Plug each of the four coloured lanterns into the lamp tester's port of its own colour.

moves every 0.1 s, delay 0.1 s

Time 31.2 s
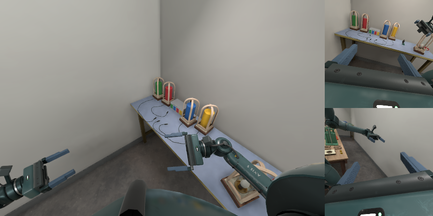C539 R505602307400508494491457590110e603604248 L404617305572509569569500428110e400602201 E489539

hold
B501501498
B503504493
B507508486
B511511478
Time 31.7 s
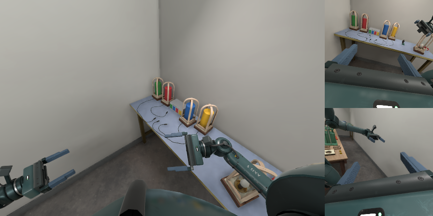C539 R505602307400508494491457590110e603604249 L404617305572509569569500428110e400602201 E489539

B514515471
B517518464
B520522458
B523525452
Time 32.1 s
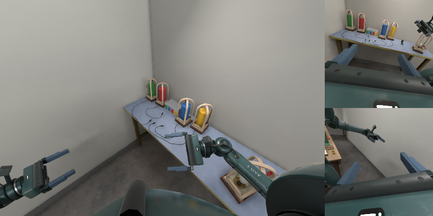C539 R505602307400508494491457590110e604604249 L404617305572509569569500428110e402602199 E489539

B526527446
B529529441
B531531437
B533533434
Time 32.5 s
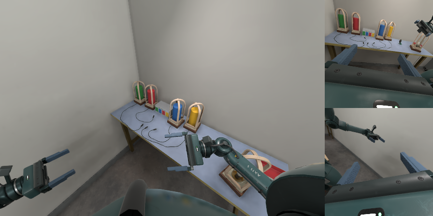C539 R505602307400508494491457590110e604604249 L404617305572509569569500428110e403602198 E489539

B534534431
B535536429
B536536427
B537537426
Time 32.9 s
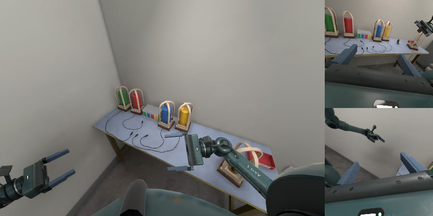C539 R505602307400508494491457590110e605604250 L404617305572509569569500428110e403602197 E489539

B537536426
B536536426
B535536428
B534535430
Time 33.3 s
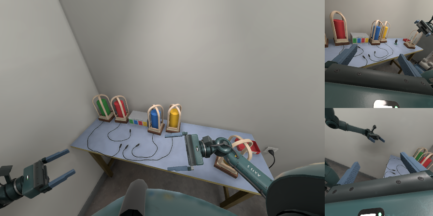C539 R506602307400508494491457590110e605604250 L404617305572509569569500428110e403602197 E489539

B533533433
B532531437
B529530441
B527528445
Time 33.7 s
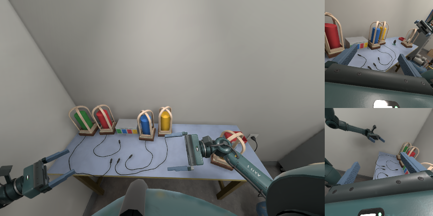C539 R505602307400508494491457590110e604604249 L404617305572509569569500428110e403602198 E489539

B524525450
B521522457
B517519463
B514515470
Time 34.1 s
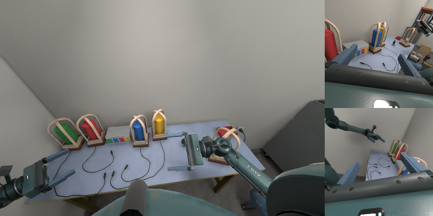C539 R505602307400508494491457590110e604604249 L404617305572509569569500428110e402602199 E489539

B511512477
B508508484
B504505491
hold
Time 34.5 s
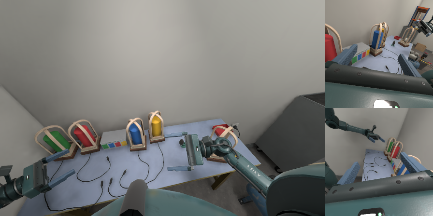C539 R506602307400508494491457590110e603604248 L404617305572509569569500428110e401602201 E489539

hold
hold
hold
E501500
E516501
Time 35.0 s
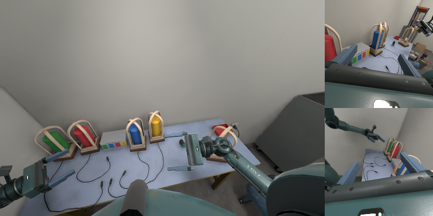C539 R505602307400508494491457590110e603604248 L404617305572509569569500428110e400602201 E489539

E544503
E579506
E607508
E621509
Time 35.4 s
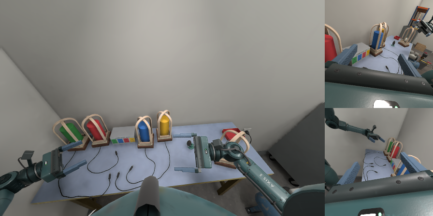C539 R517602305401508509505457590110e605604233 L416617318581509557558500418110e397602217 E497540

E617508
E594507
E559504
hold
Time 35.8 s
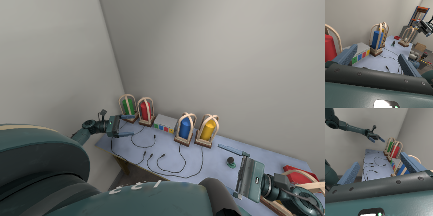C541 R552601289416508554547457577110e595603184 L469616348599509512512500401110e404601268 E526542

hold
hold
hold
hold
